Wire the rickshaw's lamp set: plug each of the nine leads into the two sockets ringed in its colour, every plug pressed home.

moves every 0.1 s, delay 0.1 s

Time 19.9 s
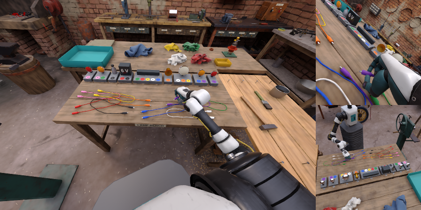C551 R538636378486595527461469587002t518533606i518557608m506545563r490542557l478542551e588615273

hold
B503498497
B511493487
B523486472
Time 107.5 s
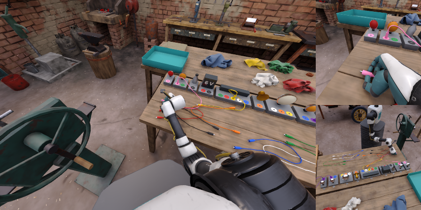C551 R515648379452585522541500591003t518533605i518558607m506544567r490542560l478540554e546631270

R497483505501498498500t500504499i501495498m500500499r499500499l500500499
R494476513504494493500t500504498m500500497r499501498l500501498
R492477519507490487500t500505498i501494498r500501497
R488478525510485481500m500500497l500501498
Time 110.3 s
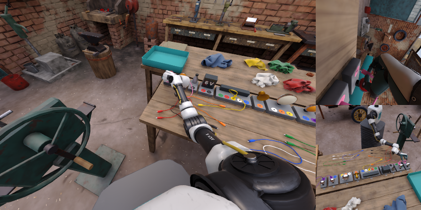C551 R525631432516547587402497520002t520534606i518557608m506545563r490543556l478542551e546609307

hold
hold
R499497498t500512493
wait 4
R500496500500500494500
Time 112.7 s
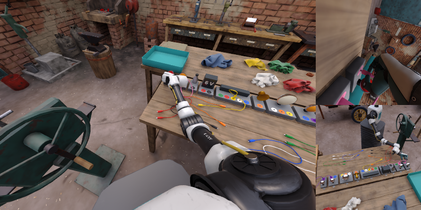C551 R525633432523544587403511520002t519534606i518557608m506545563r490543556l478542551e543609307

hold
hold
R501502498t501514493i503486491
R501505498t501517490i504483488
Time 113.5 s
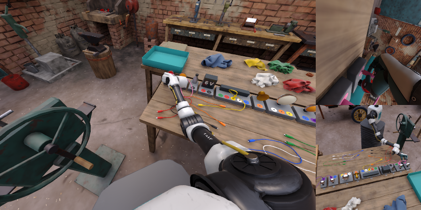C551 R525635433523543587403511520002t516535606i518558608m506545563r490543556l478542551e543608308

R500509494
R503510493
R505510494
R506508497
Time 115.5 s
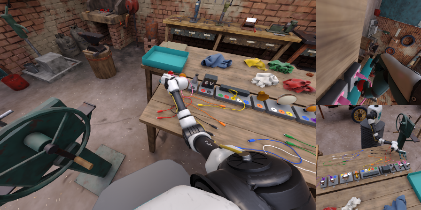C551 R523630421523544587403512520028t516517607i516576607m506544573r490541562l478540557e546616299

Rr500500502
Rr500500502l501500502
R498494493500501500500
R495488485499501501500
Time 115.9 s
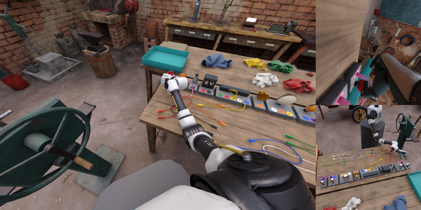C551 R523630421523544587403512520027t516517607i516576608m506544574r490541564l478539559e546616299

R490482478495504505500r500499501
R486479475490508512500
R481478477484513518500
R477481481480515521500
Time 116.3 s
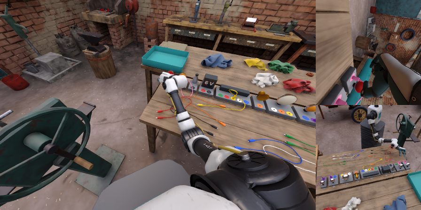C551 R518623412524555580404503527027t516517607i516576608m506544574r490540566l479539559e545619296

R474483486479517523500
R474487489478517523500
R474489492478517524500
R475491494478517524500
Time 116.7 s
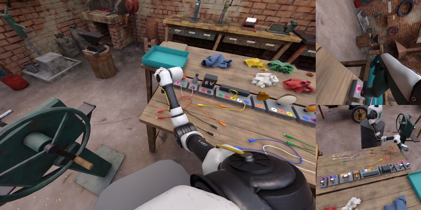C551 R508619406518583553415486551027t516517607i516576608m506544574r490540566l479539559e536616299

R475494495478518524500
R475495495478518524500
R474496494478517524500
R475498494478517524500
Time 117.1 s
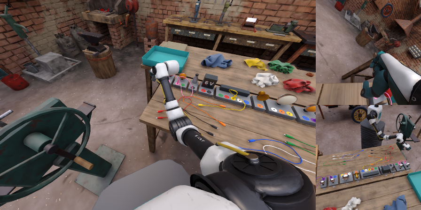C551 R496618403492598518440481578027t516517607i516576608m506544574r490540566l479539559e529609306

R474500494479517524500
R472502493479517524500
R470504492480516522500
R470505492482514519500
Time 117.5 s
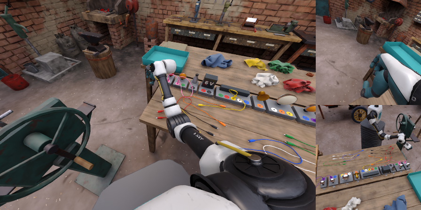C551 R485619400465594497463490592027t516517607i516576608m506544574r490540566l479539559e527607307

R470507491487511515500
R474508492493506508500
R481508493
hold
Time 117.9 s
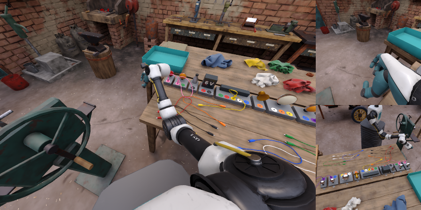C551 R473622396449585487476500597027t516517607i516576608m506544574r490540566l479539559e522608305

R498500498
hold
hold
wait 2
B498497498
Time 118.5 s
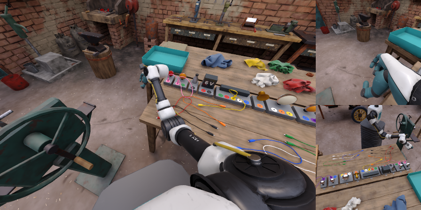C551 R472623396449585488476500597027t516517607i516576608m506544574r490540566l479539559e521608304

B494492495
B489486492
B485480488
B481475484
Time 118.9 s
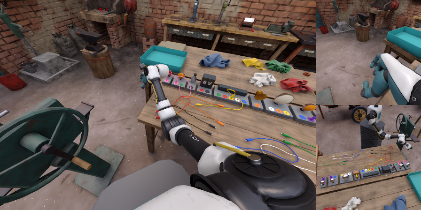C551 R473623396449585487476500597027t516517607i516576608m506544574r490540566l479539559e524608303

R501498499500500501500 B477471481
B473467479
B471464478
B470462476
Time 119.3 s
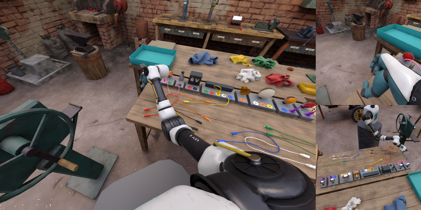C551 R472623396448585487476500597027t516517607i516576608m506544574r490540566l479539559e524608303

B468460475
B467459474
B467459474
B468460475
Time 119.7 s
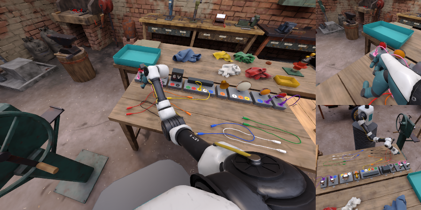C551 R472623396448585487476500597027t516517607i516576608m506544574r490540566l479539559e521608304

B470462476
B472464477
B474468479
B477471482
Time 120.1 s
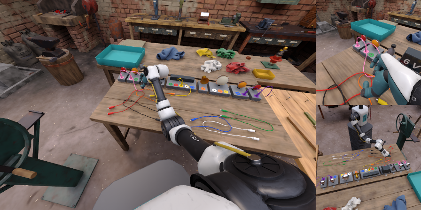C551 R472623396448585487476500597027t516517607i516576608m506544574r490540566l479539559e520608304

B481475485
B485480488
B489486491
B493492494
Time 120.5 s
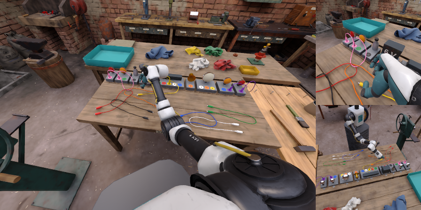C551 R471623396448585487476500597027t516517607i516576608m506544574r490540566l479539559e520608304

hold
hold
hold
hold
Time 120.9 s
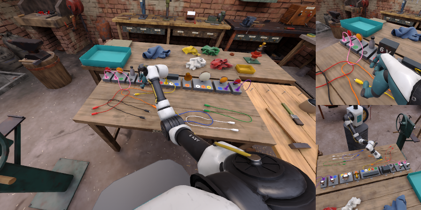C551 R471623396449585487476500597027t516517607i516576608m506544574r490540566l479539559e520608304

hold
hold
hold
hold
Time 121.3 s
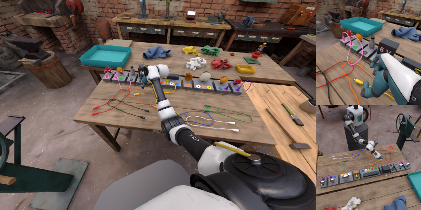C551 R472623396448585487476500597027t516517607i516576608m506544574r490540566l479539559e521608304

R495509497500501500500t500503500i500496500
R491521496500502499500t500506500i500495500
R488531495500504499500i500495500
R487532495501505499500i501495500
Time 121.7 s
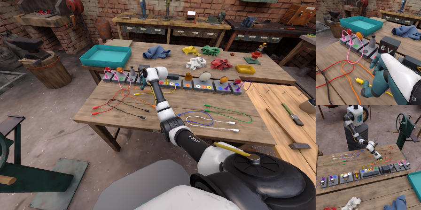C551 R470627396449585488477500597023t516520607i516573608m506544574r490540566l479539559e519609303

R489532495500505499500i501495500
R490530495500503499500
R492524497t501502500i500498500
R493520497t501503500
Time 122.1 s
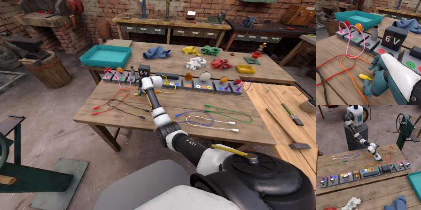C551 R465642394449586491483500599017t516524607i518567608m506544574r490540566l479539559e516612297

R496513498t500501499i500498499
R498509498t500506497i501493497m500500498r500500498l500500498
R499503499t500502499i500498499m499500500r500500501l500499500
R499500498t501507498i501494498m500500498r500500498l500500498
